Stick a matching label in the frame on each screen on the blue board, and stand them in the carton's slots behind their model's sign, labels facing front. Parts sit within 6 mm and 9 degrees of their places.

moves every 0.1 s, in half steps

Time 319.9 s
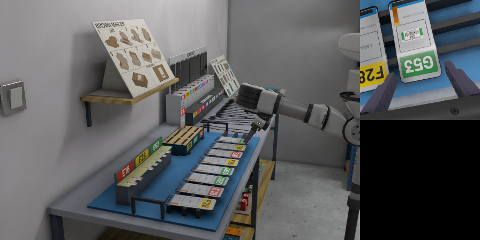C516 R577645662454587518536500593078e562573574

R490520504
R490520504
R493516504500500500492
R494510502
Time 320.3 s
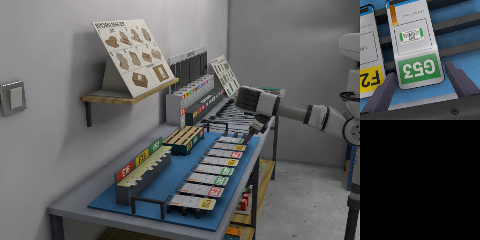C516 R575650662454587518536500593078e561575574

hold
hold
hold
R500500500500500500497
R500498500
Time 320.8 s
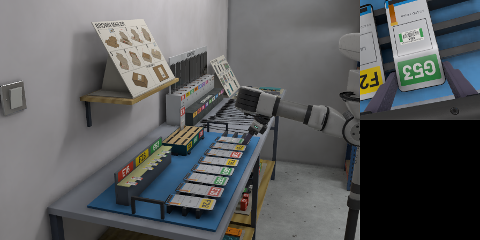C516 R574650662454587518536500593071e561576574

R500488500498502501500
R500474500497504503500
R500454500493508504500
R494438500487514503500
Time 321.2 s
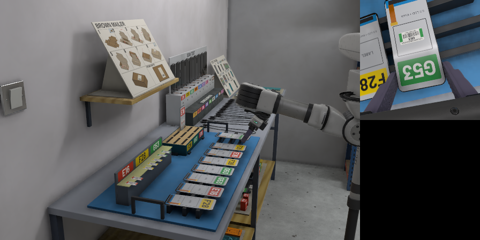C516 R574644662453587517540504592071e562573574

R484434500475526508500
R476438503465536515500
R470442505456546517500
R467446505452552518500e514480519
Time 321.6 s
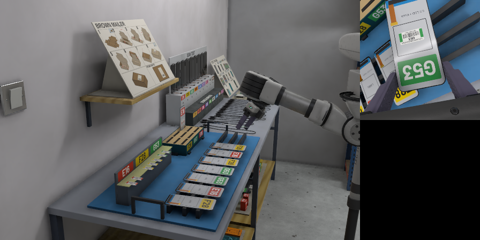C516 R569631663449585508561530573071e565563576

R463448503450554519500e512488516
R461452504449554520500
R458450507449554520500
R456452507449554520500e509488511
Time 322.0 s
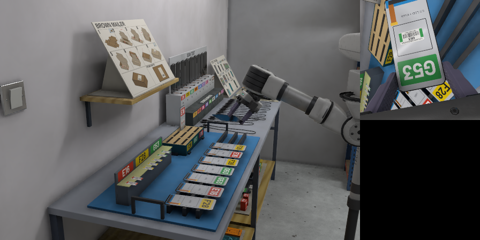C516 R561621664439579500575559530071e569559579

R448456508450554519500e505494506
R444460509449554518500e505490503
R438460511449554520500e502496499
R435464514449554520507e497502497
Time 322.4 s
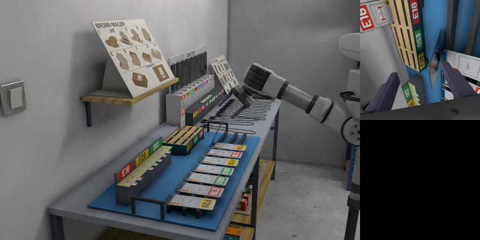C516 R549613666428570499568570478068e569557580

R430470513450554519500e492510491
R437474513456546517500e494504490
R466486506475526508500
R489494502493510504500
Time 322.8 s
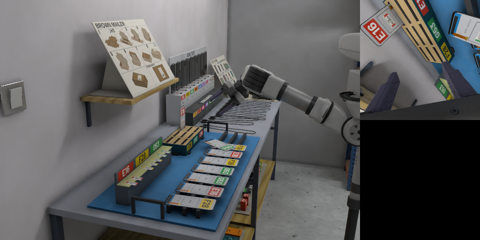C516 R539609668423564502553566446070e568558579

hold
hold
R500500500500500500511
R499504498503496497500
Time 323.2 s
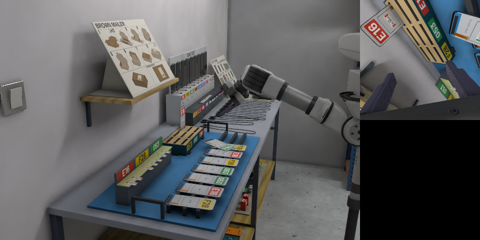C516 R539609668422563503552566446081e568558578

R500512497506490492500
R500524494512478484500
R499532493519468476500
R498542489526458469500
